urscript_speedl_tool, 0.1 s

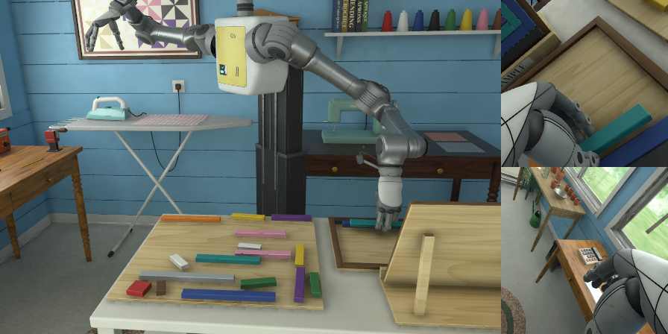R -570 57 1718, 0 100 0, -84 0 -54, 104, tips 9 -10 133, 25 112 135, 7 113 135, -11 113 131. L 387 562 1156, 3 93 37, 9 -37 92, 18, tips 16 -34 135, 26 -68 135, 7 -68 135, -11 -45 65. Base. Camera 604, -1 31 95, 100 2 0

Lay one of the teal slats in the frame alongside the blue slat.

speedl(in_tool([0.000, 0.000, 0.000, 0.00, 0.00, 0.00]), a=5) # right
rq_move(0) # right
set_thumb([0.000, 0.000, 0.000]) # right
set_index([0.000, 0.000, 0.000]) # right
set_middle([0.000, 0.000, 0.000]) # right
set_ring([0.000, 0.000, 0.000]) # right
speedl(in_tool([-0.003, -0.015, 0.030, 0.00, 0.00, 0.00]), a=5) # left
rq_move(247) # left
set_thumb([-0.010, 0.009, 0.001]) # left
set_index([0.000, 0.000, 0.000]) # left
set_middle([0.000, 0.000, 0.000]) # left
set_ring([0.000, 0.000, 0.000]) # left
set_base([0.000, 0.000, 0.00])
